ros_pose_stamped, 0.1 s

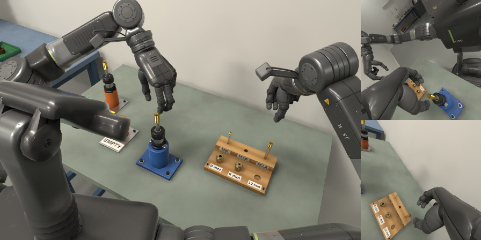R 430 -386 273, 0 1 -100, 100 9 0, 32, tips 15 23 124, 24 70 125, 6 70 126, -10 40 66, -22 39 59. L 425 -76 269, 1 0 -100, 66 75 0, 46, tips 15 -16 125, 24 -77 125, 6 -77 125, -10 -41 63, -22 -40 58. Camera -98 -203 710, 72 8 -69, 13 -99 2
right_pose: {position: {x: 0.4302, y: -0.3859, z: 0.2730}, orientation: {x: -0.674, y: -0.739, z: -0.001, w: 0.003}}
right_gripper: {position: 0.0321}
right_thumb: {thumb_x: 0.0147, thumb_y: 0.0230, thumb_z: 0.1240}
right_index: {index_x: 0.0236, index_y: 0.0699, index_z: 0.1251}
right_middle: {middle_x: 0.0064, middle_y: 0.0703, middle_z: 0.1256}
right_ring: {ring_x: -0.0098, ring_y: 0.0399, ring_z: 0.0660}
right_little: {little_x: -0.0217, little_y: 0.0395, little_z: 0.0595}
left_pose: {position: {x: 0.4248, y: -0.0765, z: 0.2687}, orientation: {x: 0.354, y: 0.935, z: -0.001, w: 0.004}}
left_gripper: {position: 0.0459}
left_thumb: {thumb_x: 0.0154, thumb_y: -0.0163, thumb_z: 0.1247}
left_index: {index_x: 0.0239, index_y: -0.0775, index_z: 0.1251}
left_middle: {middle_x: 0.0062, middle_y: -0.0770, middle_z: 0.1254}
left_ring: {ring_x: -0.0098, ring_y: -0.0409, ring_z: 0.0628}
left_little: {little_x: -0.0219, little_y: -0.0401, little_z: 0.0576}

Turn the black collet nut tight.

right_pose: {position: {x: 0.4302, y: -0.3860, z: 0.2731}, orientation: {x: -0.674, y: -0.739, z: -0.001, w: 0.003}}
right_gripper: {position: 0.0319}
right_thumb: {thumb_x: 0.0149, thumb_y: 0.0231, thumb_z: 0.1240}
right_index: {index_x: 0.0236, index_y: 0.0694, index_z: 0.1252}
right_middle: {middle_x: 0.0064, middle_y: 0.0702, middle_z: 0.1256}
right_ring: {ring_x: -0.0098, ring_y: 0.0401, ring_z: 0.0654}
right_little: {little_x: -0.0215, little_y: 0.0395, little_z: 0.0595}
left_pose: {position: {x: 0.4003, y: -0.0724, z: 0.2958}, orientation: {x: 0.354, y: 0.935, z: 0.000, w: 0.003}}
left_gripper: {position: 0.0458}
left_thumb: {thumb_x: 0.0154, thumb_y: -0.0162, thumb_z: 0.1247}
left_index: {index_x: 0.0238, index_y: -0.0775, index_z: 0.1251}
left_middle: {middle_x: 0.0062, middle_y: -0.0771, middle_z: 0.1254}
left_ring: {ring_x: -0.0098, ring_y: -0.0410, ring_z: 0.0648}
left_little: {little_x: -0.0217, little_y: -0.0402, little_z: 0.0578}
